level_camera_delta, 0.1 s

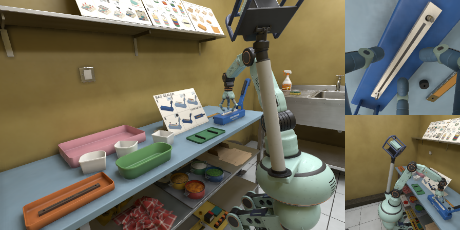R 412 345 1350, 0 100 0, -64 0 76, 51, tips 0 -36 140, 29 17 139, -27 16 136. Base. Camera 435, -2 25 97, 100 7 0

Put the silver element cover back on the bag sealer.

R490474518500500500505t500500497i502501497m496502500 B500500500
